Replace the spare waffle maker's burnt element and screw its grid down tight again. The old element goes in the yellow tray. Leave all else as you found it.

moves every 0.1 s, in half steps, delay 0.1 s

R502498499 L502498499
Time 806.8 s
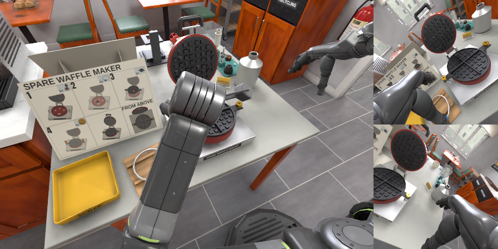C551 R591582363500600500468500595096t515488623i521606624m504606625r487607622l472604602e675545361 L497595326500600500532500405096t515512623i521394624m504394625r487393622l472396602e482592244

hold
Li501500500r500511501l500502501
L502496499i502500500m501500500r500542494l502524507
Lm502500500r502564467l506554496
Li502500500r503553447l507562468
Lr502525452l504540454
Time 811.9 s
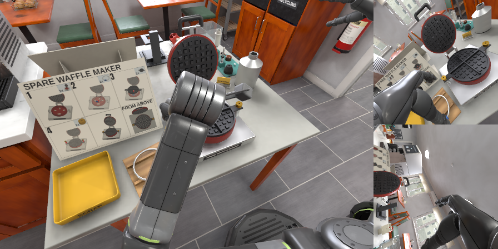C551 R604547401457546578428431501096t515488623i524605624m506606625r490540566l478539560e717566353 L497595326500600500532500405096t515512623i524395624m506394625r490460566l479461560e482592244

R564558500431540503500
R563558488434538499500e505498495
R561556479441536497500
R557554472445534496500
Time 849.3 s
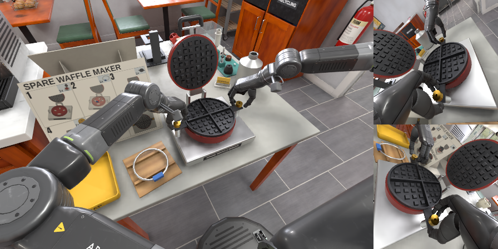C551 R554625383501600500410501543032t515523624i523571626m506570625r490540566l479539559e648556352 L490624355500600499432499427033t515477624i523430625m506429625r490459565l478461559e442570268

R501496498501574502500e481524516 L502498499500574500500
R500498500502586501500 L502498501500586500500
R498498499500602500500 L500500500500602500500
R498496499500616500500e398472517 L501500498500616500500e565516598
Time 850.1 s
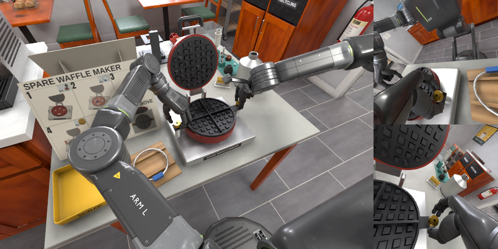C551 R553624383499600500521500598032t515523624i523571626m506570625r490540566l478539559e625553357 L490625356501600500413500549033t515477624i523430625m506429625r490460566l478461559e459578296

R501498496501570498500 L501498498499570502500e555478541
R501498496500536500500 L501496498499536504500
hold
hold
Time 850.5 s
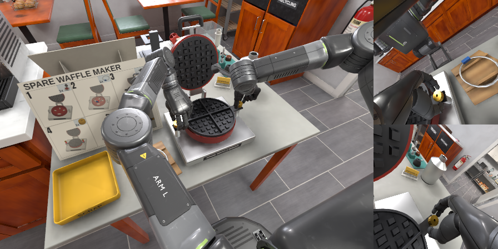C551 R553624383500600501564500577032t515523624i523571626m506570625r490540566l478539559e613554357 L490624356501600500445501584033t515477624i523430625m506429625r490460566l478461559e469575304

hold
Rt500503500i500496500m500497500 Lt500497500i500504500m500504500
Rt500505500i500495500m500495500 L501498498502498501500t500495500i500505500m500505500
R500498500500498500500i500494500 L501498498i500505500m500505500
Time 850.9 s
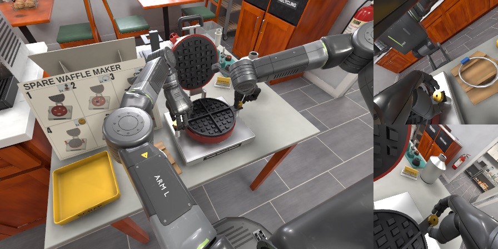C551 R553624383500600500564500577030t515524624i523569626m506569625r490540566l478539559e613554357 L490624356500600500445500584030t515476624i523431626m506431625r490460566l478461559e470575304

R501498498500496500500t500504500i500494500m500495500 L501498498500496500500t500496500i500505500m500505500
R501498498500492500500t500504500i500494500m500498500 L501498498500492500500t500501500i500506500m500505500
R501498498500480500500t500502499i500498499 L501498498500480500500t500499500i500501500m500501500
R501498498498442499500t500509498i499496498m500496498r500500498l501500499e544492499 L499498498500442500500t501492498i499503498m500503498r500500499l501500499e464502472
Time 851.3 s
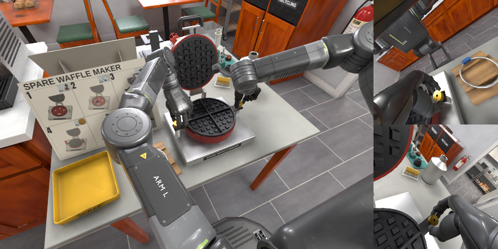C551 R553624383500600500561500579022t515527625i524565626m506565626r490540566l478539559e613554357 L490624356500600500442500581024t515474625i524435626m506435626r490460566l478461559e469575304

R501498498500400500500t501515496i499493497m500493497r500500497l501500497 L499498498502400501500t502485496i499506497m500505497r500500497l501500497
R501498498500376500500t501516495i499492497m500493497e613504495 L499498498502376501500t502482495i499509497m500508496e412496417
R501498496500372500500t501517495i499491498m500492497r500500497 L501496496501370498500t502485496r500500497
R502496499500378500500r500500497l501500498e607524487 L501496498501378498500m499508497r500500497l501500498
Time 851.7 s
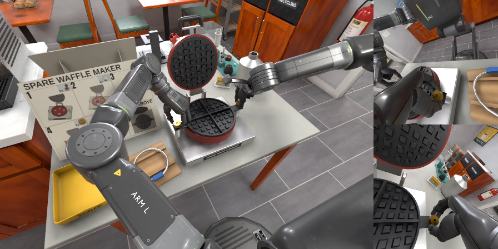C551 R553625383500600499499501600020t515529624i524564625m506565625r490540563l479539557e627554357 L490625356499600500404499529020t514471624i524436625m506435625r490460563l479461557e458575294

R502498499499384502500l501501498e596520482 L501496498502384499500t503485496l501500498
R502498499499398502500r500500497l500501498 L501496498502396499500r500500497l500500498e455474420
R501498498499410502500r500500497l500500498 L501496498502408499500r500499497l500500498
R501498498499420502500 L501496498502418499500
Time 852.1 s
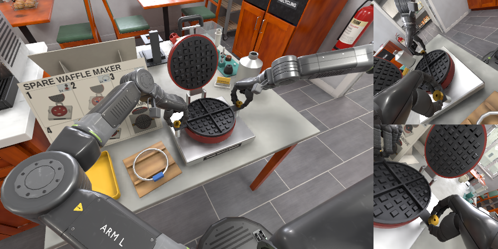C551 R553624383501600500430501572020t515529624i524564626m506565625r491540560l479540554e646557354 L490625356499600499411499455020t514471624i524436625m505436625r490460560l479461555e445572276

R501498498499422502500r500501497l500501498 L501496498502422499500r500499497l500499498e491448456
R501498498500424500500e512552509 L501496496502424499500
R500498500500426500500e500570516 L501496496502428499500
R501498498500428500500 L501496498500428500500r500499499l500499499
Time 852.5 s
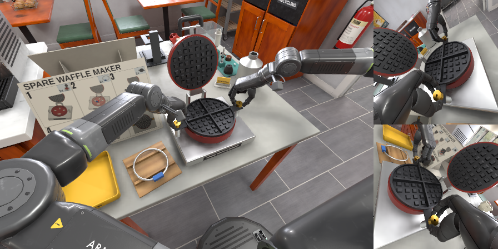C551 R553624383500600500404501527020t515529624i524564625m506565625r491541557l479541552e651564354 L490624356500600500446500416020t515471624i524436625m505436625r490459557l478460552e443562267

R501498498500428500500t502516495r499501499l500501499 L501496498500428500500e520450503
R501498498500428500500 L501496498500428500500e508486508
R501498498500426500500 L501496498500426500500r499499499l500499499e503518521
R501498498500424500500r500502499 L501496498500422500500
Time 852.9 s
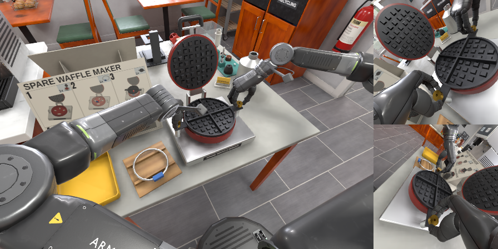C551 R553624383500600499402500479020t515529624i524564626m506564625r490542556l478542551e647574358 L490624356500600500491500400020t515471624i524436625m505436625r490458556l478459552e446554267

R501498498500410500500 L501496498500410500500
R501498498500396500500 L501496498502396501500
R501498498500384500500e381508518 L501498498502382501500
R501498498500378500500 L501496498502376501500
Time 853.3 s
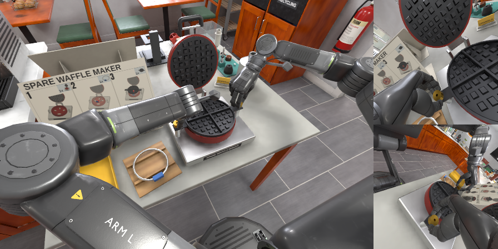C551 R553624383500600499434500425020t515529624i524564626m506564625r490543556l478542551e633579362 L490624355500600500553500415020t515471624i524436625m505436625r490458556l478458551e450554275

R501498498500384500500 L501496498500386500500e573490583
R499498498501400498500 L501496498500402500500
R499498496502412499500e416474488 L501496498500412500500
R501498496502438499500e442468491 L501496498500436500500
